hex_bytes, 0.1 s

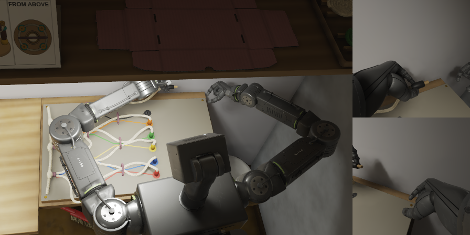R 317 1301 996, -57 82 -9, -16 0 99, 13, tips 13 21 105, 13 57 106, 5 37 62, -8 34 55, -18 33 50. L 139 1240 982, 58 81 11, 18 0 -98, 5, tips 13 -26 104, 13 -50 106, 5 -37 56, -8 -35 50, -18 -34 45. Base. Camera 1385, 12 82 56, 99 -14 0

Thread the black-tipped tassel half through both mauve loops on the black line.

800800800800800800D618008008008008008008008008008008008008008008007F48166CC80085F809FFF8008008008008008008008008008087FD7F17FD7FA7F1800800800
